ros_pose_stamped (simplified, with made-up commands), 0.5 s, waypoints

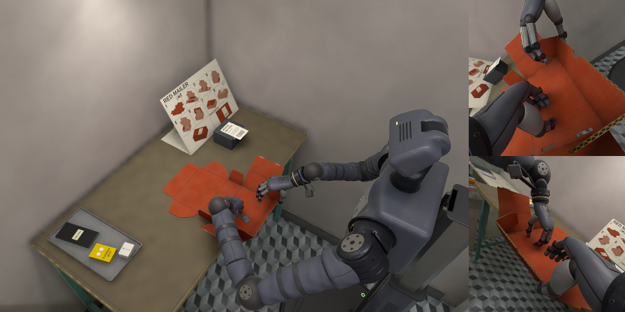R 439 -17 884, 18 26 -95, 84 45 28, 59, tips 14 9 124, 21 83 126, 4 83 125, -12 83 122, -27 85 109. L 526 96 837, 1 0 -100, -7 100 0, 29, tips 15 -25 124, 20 -67 124, 4 -70 125, -12 -71 122, -27 -73 109. Base. Camera 135 765 2019, 36 -59 -73, -84 -54 2
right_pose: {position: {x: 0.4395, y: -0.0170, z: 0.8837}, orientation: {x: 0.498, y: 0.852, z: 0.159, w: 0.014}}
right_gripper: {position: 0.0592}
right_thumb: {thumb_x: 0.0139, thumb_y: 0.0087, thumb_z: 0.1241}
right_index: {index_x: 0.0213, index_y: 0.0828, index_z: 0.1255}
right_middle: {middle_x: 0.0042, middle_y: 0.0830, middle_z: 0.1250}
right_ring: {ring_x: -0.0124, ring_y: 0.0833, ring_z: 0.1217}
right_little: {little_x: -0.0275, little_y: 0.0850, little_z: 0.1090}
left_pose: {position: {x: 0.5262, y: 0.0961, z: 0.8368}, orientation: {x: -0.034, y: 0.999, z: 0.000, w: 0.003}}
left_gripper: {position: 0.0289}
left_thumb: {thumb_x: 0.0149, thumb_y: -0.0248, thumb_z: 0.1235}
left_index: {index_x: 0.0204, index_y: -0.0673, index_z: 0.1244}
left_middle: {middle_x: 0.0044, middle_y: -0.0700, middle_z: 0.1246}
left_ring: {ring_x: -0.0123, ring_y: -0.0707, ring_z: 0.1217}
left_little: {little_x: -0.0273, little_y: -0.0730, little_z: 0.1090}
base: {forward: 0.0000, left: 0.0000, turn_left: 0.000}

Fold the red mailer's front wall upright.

right_pose: {position: {x: 0.4416, y: -0.0164, z: 0.8845}, orientation: {x: 0.499, y: 0.853, z: 0.153, w: 0.010}}
right_gripper: {position: 0.0424}
right_thumb: {thumb_x: 0.0153, thumb_y: 0.0149, thumb_z: 0.1247}
right_index: {index_x: 0.0212, index_y: 0.0858, index_z: 0.1255}
right_middle: {middle_x: 0.0042, middle_y: 0.0861, middle_z: 0.1255}
right_ring: {ring_x: -0.0124, ring_y: 0.0863, ring_z: 0.1217}
right_little: {little_x: -0.0274, little_y: 0.0866, little_z: 0.1090}
left_pose: {position: {x: 0.5245, y: 0.0963, z: 0.8255}, orientation: {x: -0.034, y: 0.999, z: -0.002, w: 0.000}}
left_gripper: {position: 0.0135}
left_thumb: {thumb_x: 0.0153, thumb_y: -0.0293, thumb_z: 0.1230}
left_index: {index_x: 0.0210, index_y: -0.0679, index_z: 0.1245}
left_middle: {middle_x: 0.0044, middle_y: -0.0690, middle_z: 0.1247}
left_little: {little_x: -0.0272, little_y: -0.0729, little_z: 0.1090}
